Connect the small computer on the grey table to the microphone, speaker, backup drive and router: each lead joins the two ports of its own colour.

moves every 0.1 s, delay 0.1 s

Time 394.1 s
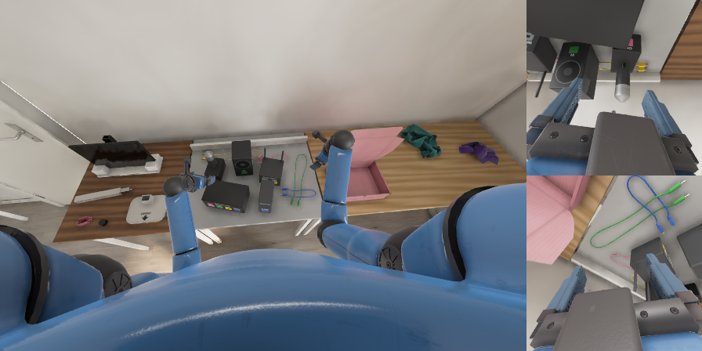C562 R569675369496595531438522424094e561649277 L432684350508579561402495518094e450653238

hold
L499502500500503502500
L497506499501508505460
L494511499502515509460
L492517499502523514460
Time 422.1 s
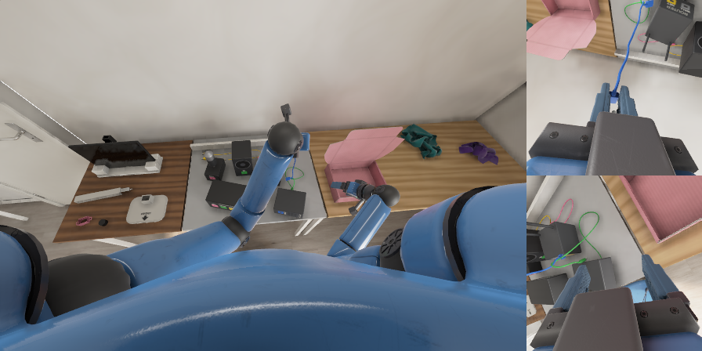C562 R593688337475583550589540477081e556653249 L534623349530577557405525518016e482639277

R495503503499502502469
R489506507498503505500
R481511513495505509500
R473516518492507512500
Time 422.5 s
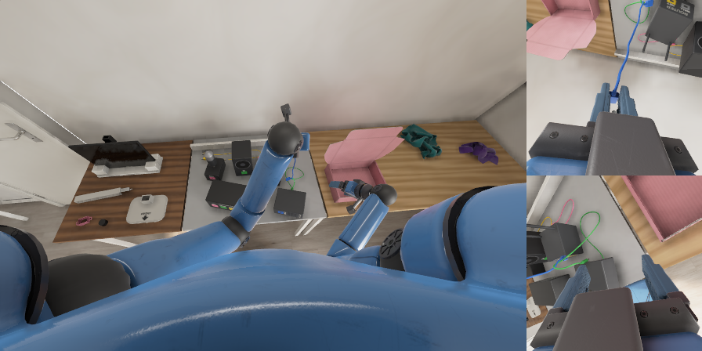C562 R591690339473583549587543475081e557653249 L534623349530577557405525518016e482639277

R469518521491508514500
R468519522490509514500
R467519522490509514500
R467518522490509514500
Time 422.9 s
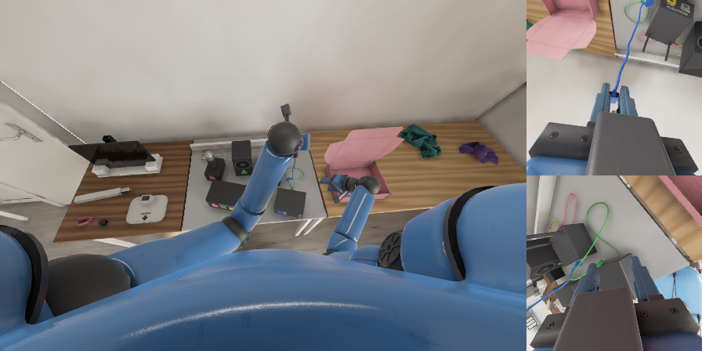C562 R578698348462583541573554458050e560653254 L534623349530577557405525518016e482639277

R467518521489509514500
R467518521488509514500
R468517521489508513500
R471516520490508512500
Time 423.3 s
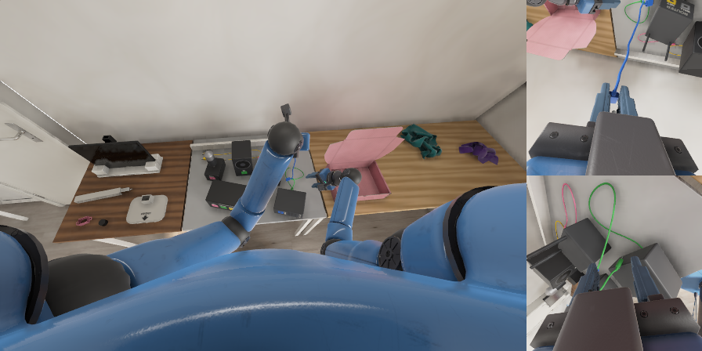C562 R563706357450580533553558439050e563652264 L534623349530577557405525518016e482639277

R479512514492506509500
R487507509495503505500
R494503504498501502500
R498500500499501501500
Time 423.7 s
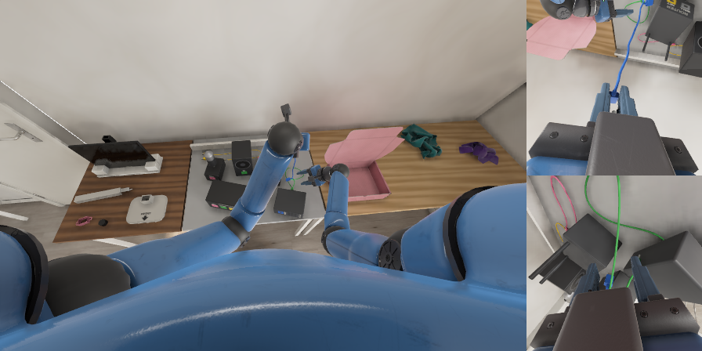C562 R553712364442577528540556427050e564650273 L534623349530577556405525518016e482639277

hold
hold
hold
hold
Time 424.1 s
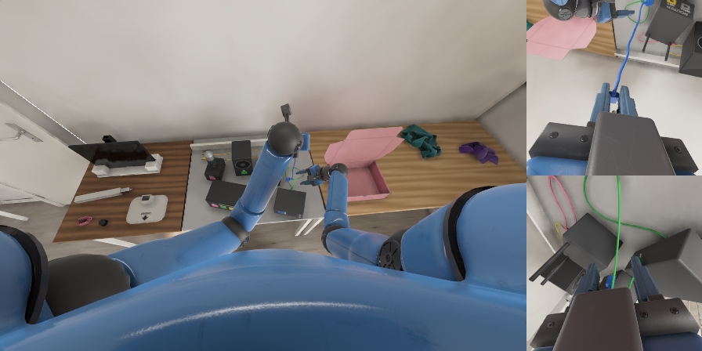C562 R552712364442577527539556426050e564650273 L534623349530577557405525518016e482639277

R498503501
R495506503
R491511505
R487516506500499500500
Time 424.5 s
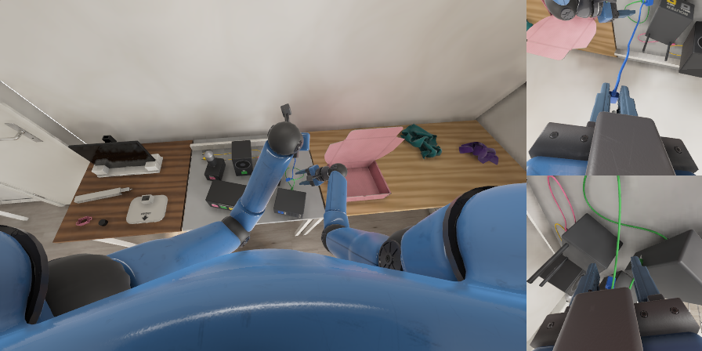C562 R551714365442577527539556427050e564650274 L534623349530577557405525518016e482639277

R486518506
R487517506
R490513504
R493508503
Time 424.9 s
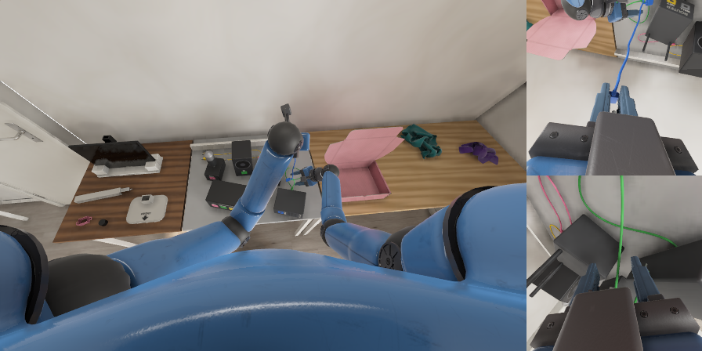C562 R546721367442577527540556427050e564648278 L534623349530577557405525518016e482639277

hold
R499501500
R500500499501500500460
R500500500500500500460
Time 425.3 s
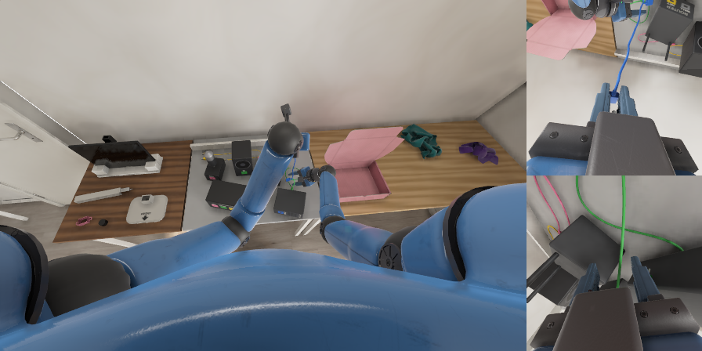C562 R544724368442577527540556427050e563648280 L534623349530577557405525518016e482639277

R500500500500500500460
R500499500500500500460
R500499499500500500472
hold
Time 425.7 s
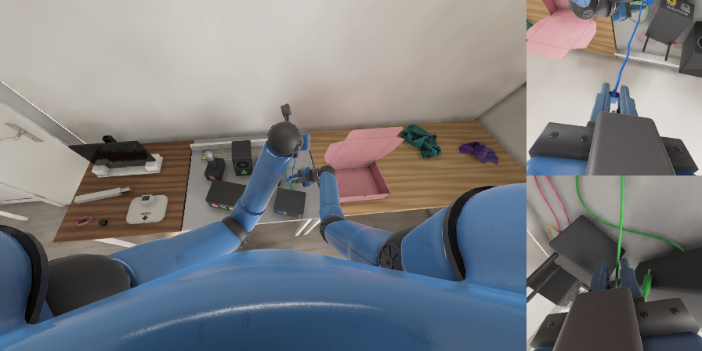C562 R544724368442577527539556427013e563648280 L534623349530577557405525518016e482639277

hold
R500500500
hold
R503501502501500498500
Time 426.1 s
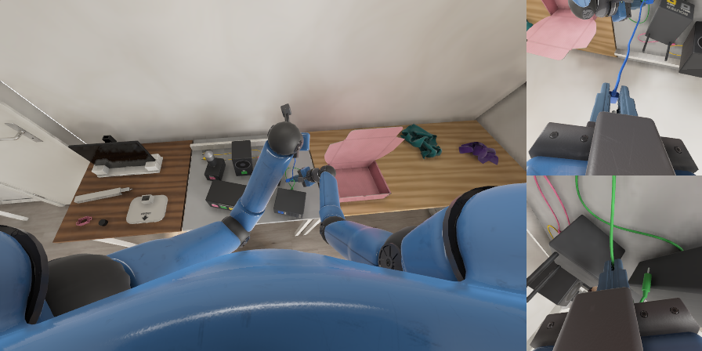C562 R544723368442577527539556427003e563648280 L534623349530577557405525518016e482639277

R506502503502500496500
R511504505503501494500 L498497501501500500500
R516507507504502491500 L497494502502500500500
R519508508504503489500 L495490504503499501500
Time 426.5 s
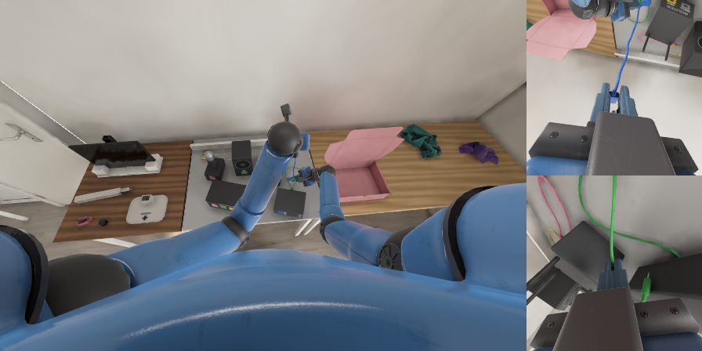C562 R547725370446579530542556428003e563648280 L533623350530576557405524518016e482639277

R519508509505503489500 L492487505505499501500
R519507509505503489500 L491485506506498501500
R520507509505503489500 L491484507506498501500
R520507510505502489500 L491484507506498501500
